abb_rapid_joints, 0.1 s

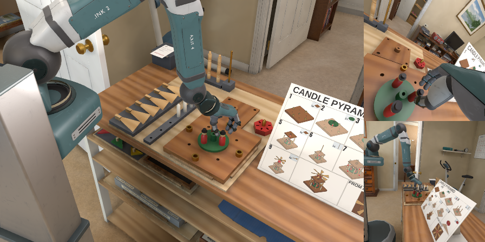R joints 45 56 118 -33 2, 428 -340 103, 4 -1 -100, 70 -72 4, 28, tips 15 25 125, 24 68 125, 6 68 125. Torso joints 810. Base. Camera -418 -545 843, 72 30 -63, 38 -92 -1
MoveAbsJ [44.6,55.6,117.8,-32.6,1.6], vmax, fine, tool0;
g_MoveTo 27.6;
Set_thumb [15.1,25.4,124.6];
Set_index [24.1,67.8,125.2];
Set_middle [6.0,68.1,125.2];
Set_torso [810.2];
Set_base [0.0,0.0,0.0];

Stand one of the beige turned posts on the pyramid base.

MoveAbsJ [43.8,51.3,119.5,-29.7,1.4], vmax, fine, tool0;
g_MoveTo 27.7;
Set_thumb [15.2,25.5,124.6];
Set_index [24.2,67.8,125.1];
Set_middle [6.0,68.5,125.2];
